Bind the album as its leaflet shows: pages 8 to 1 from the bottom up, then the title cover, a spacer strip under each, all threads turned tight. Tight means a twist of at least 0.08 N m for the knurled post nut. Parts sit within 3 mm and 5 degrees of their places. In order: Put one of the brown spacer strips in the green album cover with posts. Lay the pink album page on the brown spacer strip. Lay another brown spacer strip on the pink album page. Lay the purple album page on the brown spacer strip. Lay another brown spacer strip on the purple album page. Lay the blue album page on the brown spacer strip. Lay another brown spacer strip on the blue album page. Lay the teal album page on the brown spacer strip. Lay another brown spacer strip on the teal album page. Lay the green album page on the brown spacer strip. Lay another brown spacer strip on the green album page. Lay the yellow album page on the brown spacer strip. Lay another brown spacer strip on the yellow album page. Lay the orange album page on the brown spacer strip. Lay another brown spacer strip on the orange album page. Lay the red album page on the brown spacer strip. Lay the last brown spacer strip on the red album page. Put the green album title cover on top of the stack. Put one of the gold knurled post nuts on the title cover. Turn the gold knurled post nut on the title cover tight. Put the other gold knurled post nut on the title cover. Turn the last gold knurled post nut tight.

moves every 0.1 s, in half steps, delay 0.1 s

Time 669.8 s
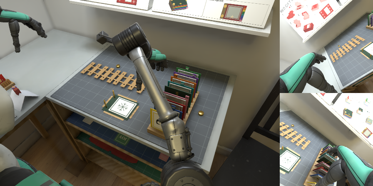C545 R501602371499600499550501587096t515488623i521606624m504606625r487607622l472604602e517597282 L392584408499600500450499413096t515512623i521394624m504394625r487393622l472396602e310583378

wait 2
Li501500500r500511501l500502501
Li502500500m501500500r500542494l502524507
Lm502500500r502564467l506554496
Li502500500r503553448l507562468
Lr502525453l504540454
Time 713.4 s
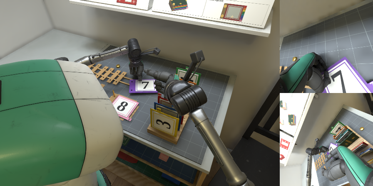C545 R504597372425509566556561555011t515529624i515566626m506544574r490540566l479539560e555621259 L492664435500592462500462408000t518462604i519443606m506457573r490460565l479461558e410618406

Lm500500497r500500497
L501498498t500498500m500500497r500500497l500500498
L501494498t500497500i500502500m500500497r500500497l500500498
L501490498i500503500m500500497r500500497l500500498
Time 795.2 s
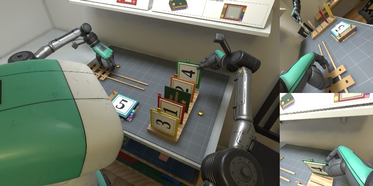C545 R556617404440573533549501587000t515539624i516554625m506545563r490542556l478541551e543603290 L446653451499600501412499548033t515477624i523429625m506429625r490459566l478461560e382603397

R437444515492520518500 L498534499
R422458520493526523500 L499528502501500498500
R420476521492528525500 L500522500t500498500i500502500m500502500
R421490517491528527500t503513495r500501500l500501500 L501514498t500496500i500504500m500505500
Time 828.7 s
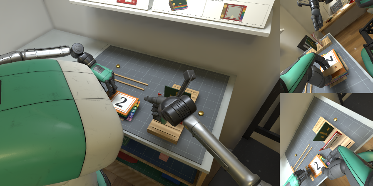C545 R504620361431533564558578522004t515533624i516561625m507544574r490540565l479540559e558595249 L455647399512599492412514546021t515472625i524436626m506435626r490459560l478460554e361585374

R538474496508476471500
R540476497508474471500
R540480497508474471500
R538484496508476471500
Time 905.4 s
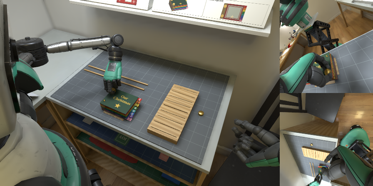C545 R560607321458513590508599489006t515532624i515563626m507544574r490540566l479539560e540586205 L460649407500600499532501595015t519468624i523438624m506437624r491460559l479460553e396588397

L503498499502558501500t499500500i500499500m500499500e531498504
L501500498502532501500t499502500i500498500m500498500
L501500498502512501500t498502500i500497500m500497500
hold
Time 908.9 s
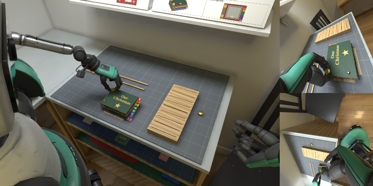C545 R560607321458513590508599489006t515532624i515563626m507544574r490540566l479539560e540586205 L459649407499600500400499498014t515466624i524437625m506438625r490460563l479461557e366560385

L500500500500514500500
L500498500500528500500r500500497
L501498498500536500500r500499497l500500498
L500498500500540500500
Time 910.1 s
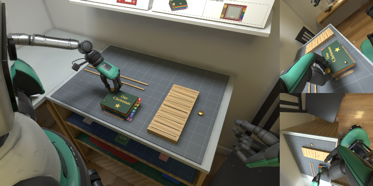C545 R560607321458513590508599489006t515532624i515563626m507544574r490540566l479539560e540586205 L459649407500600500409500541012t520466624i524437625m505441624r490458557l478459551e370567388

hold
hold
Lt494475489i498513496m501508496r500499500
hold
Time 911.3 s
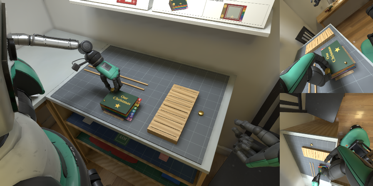C545 R560607321458513590508599489006t515532624i515563626m507544574r490540566l479539560e540586205 L459649407500600500409500540013t516466624i524438625m506440625r490457556l478458551e370567388

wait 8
Lt494474489
hold
hold
hold
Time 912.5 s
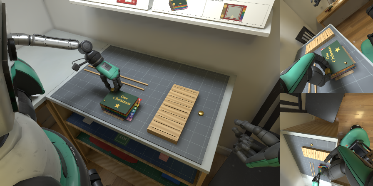C545 R560607321458513590508599489006t515532624i515563626m507544574r490540566l479539560e540586205 L459649407500600500409500540013t515466624i524438625m506440625r490457556l478458551e370567388

hold
Lt500475490m500509496
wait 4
Lt501476490i497511496
hold
hold
Lt502475490i498512496
hold
Lt503474489i498513496m500510495
hold
hold
L498500499502512501500
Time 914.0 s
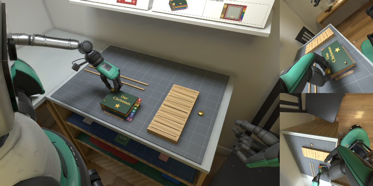C545 R560607321458513590508599489006t515532624i515563626m507544574r490540566l479539560e540586205 L459649407500600500409500541013t512466624i524438625m506440625r490457556l478458551e370567388

L498500499502526501500
L501498498500532500500
L501500498499530502500t501480493i498510497m500507497
L499500497501518503500t499493498i500504499m500502499
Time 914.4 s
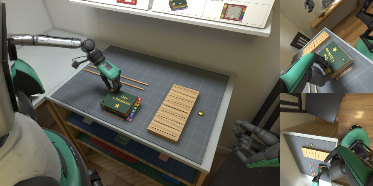C545 R560607321458513590508599489006t515532624i515563626m507544574r490540566l479539560e540586205 L459649407500600499418500558013t516467624i523437625m506441625r490457556l478458551e372570390

L499500497502508501500t497500500i501500500m500499500
Lt497501500i500499500m500497500
Lt497501499i500499500m500497500
Lt498501499i500498500m500497500
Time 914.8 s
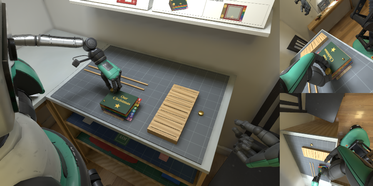C545 R560607321458513590508599489006t515532624i515563626m507544574r490540566l479539560e540586205 L459649407500600500420500560017t515469625i524436625m505439625r490457556l478458551e373571390

Lt499506499i500494500m500494500r500501501l500501501
Lt500508500i500491500m501492500r500500503
Lt501506500i500490500r500501504l501502505
Li500492500m501497500r500500505l501501504
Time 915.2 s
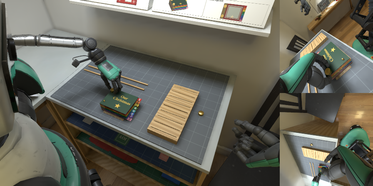C545 R560607321458513590508599489006t515532624i515563626m507544574r490540566l479539560e540586205 L459649407500600500420500560030t514475624i524430625m506431625r490458558l478459552e373571390

L500498500r500502506l501501506
L500494500r500500503
L500486500i500501500r500500502l500501504
L500474500i500505500r500500502l500500502
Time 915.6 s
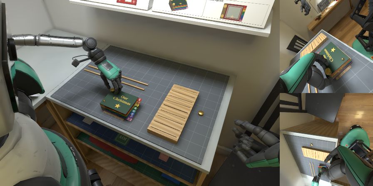C545 R560607321458513590508599489006t515532624i515563626m507544574r490540566l479539560e540586205 L459648407500600500420500560035t515477624i524424625m507430625r490459563l479460558e373571390

L503462497i500506500r500501503l500500501
L522456494500498500500r500501501
L544460488501496503500r500501501
L574476479501496503500
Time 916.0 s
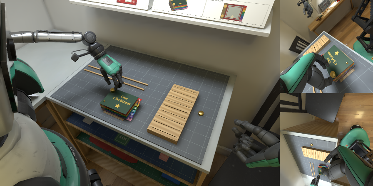C545 R560607321458513590508599489006t515532624i515563626m507544574r490540566l479539560e540586205 L462640406500600500420499560032t515477624i524430625m507430625r490459566l478461559e372569390

L594492472501494503500
L603504471501492503500
L604508470502492501500
L604508470502492501500
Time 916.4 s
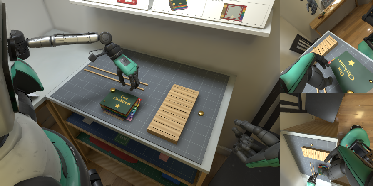C545 R560607321458513590508599489006t515532624i515563626m507544574r490540566l479539560e540586205 L482639400497600501417497556032t515477624i524430625m507430625r490460566l478461559e383579395

L604508470502490501500
L602508469500488500500e587534510
L602508469500488500500
L602510469500488500500
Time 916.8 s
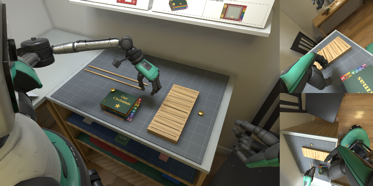C545 R560607321458513590508599489006t515532624i515563626m507544574r490540566l479539560e540586205 L504641394496600501413496549032t515477624i524430625m507430625r490460566l478461559e401589398

L601514466500488500500
L599518465499486497500
L599522465502486496500
L597526465502486496500
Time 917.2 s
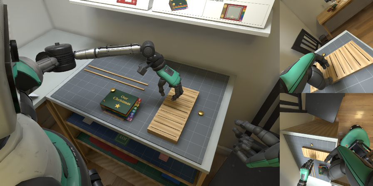C545 R560607321458513590508599489006t515532624i515563626m507544574r490540566l479539560e540586205 L525644387496600499409496541032t515477624i524430625m507430625r490460566l478461559e421595396

L595528464502484496500
L595532464502484496500e583508463
L593532465502486496500e582504459
L580528470502488496500
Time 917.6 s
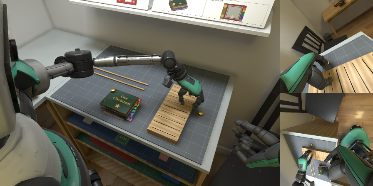C545 R560607321458513590508599489006t515532624i515563626m507544574r490540566l479539560e540586205 L546650379497600500405497531032t515477624i524430625m507430625r490460566l478461559e439598390

L559524477503490497500
L536514487
L517508496501496498500
L504504500
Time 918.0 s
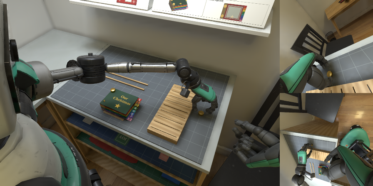C545 R560607321458513590507599489006t515532624i515563626m507544574r490540566l479539560e540586205 L557654375498600501403498525032t515477624i524430625m507430625r490460566l478461559e452598382

hold
hold
hold
L502500510
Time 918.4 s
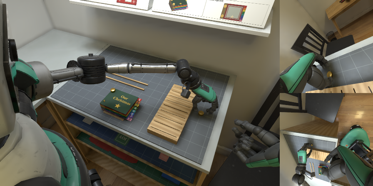C545 R560607321458513590508599489006t515532624i515563626m507544574r490540566l479539560e540586205 L558655375499600500403499524032t515477624i524430625m507430625r490460566l478461559e452599381

L504502517
L503506514
L500512506
L499520502
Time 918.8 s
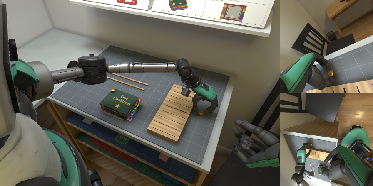C545 R560607321458513590508599489006t515532624i515563626m507544574r490540566l479539560e540586205 L558656378499600500403499524032t515477624i524430625m507430625r490460566l478461559e453599381

L500524500
L500522500
L500518500t500499500i500501500m500502500
L500512500t500497500i500503500m500504500
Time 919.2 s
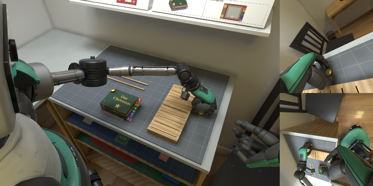C545 R560607321458513590508599489006t515532624i515563626m507544574r490540566l479539560e540586205 L558661378499600500403499524032t515477624i524430625m507430625r490460566l478461559e454600379

L500506500
Lt500496500i500503500m500504500
Li500504500m500504500
Lt500497500m500504500
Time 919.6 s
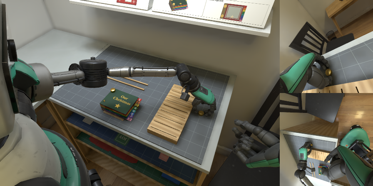C545 R560607320458513590508599489006t515532624i515563626m507544574r490540566l479539560e540586205 L559661378499600500403499524026t515474624i524431625m507434625r490460566l478461559e454601379

Lt500496500i500504500
Li500505500
Lt500499500i500503500m500499500
L496502500t500497499i499503499m500502499r500500499
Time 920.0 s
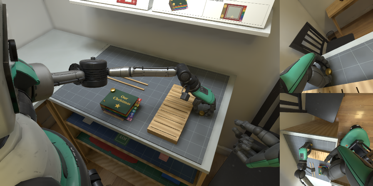C545 R560607320458513590508599489006t515532624i515563626m507544574r490540566l479539560e540586205 L559661378499600500403499524021t515471624i524433626m507437625r490460566l478461559e454601379

L496496500t500496499i499504499r500500497l501500498
L496484498
L498470499t500498500i500501500m500502500r500500497l501500497
L486460503502500501500r500499497
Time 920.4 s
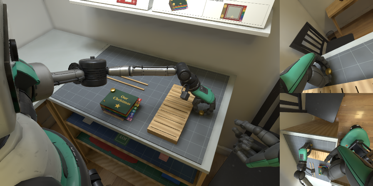C545 R560607321458513590508599489006t515532624i515563626m507544574r490540566l479539560e540586205 L558659378499600500403499524018t515469624i523436625m507438624r490460564l479461557e453601380

L467454506504500502500l500499498
L440454509507500503500t500497500i500501500m500502500
L417462513510498506500i500502500m500501500e426480552
L403472514510498506500t500498500e416478550
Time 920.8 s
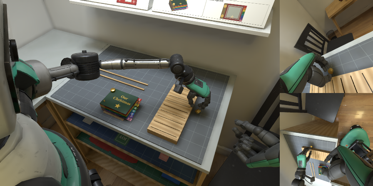C545 R560607321458513590507599489006t515532624i515563626m507544574r490540566l479539560e540586205 L549650379497600505403496524015t515468624i523436625m507440625r490459561l479460555e446598386

L399476514510498506500t500501500i501500500m500498500r500501505l500501504
L396480515510498508500i500501500r500500502l500501502
L398482516508498508500r500500502
L398484516504500506500r500500502l500500502
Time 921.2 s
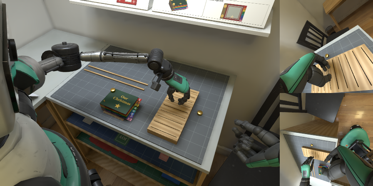C545 R560607321458513590508599489006t515532624i515563626m507544574r490540566l479539560e540586205 L528645383493599513403490521015t515468624i524437625m507438625r490460564l478461558e427594395

L395486517503500503500l500500502
L395486519501500503500
L396486520
L397488518496502500500
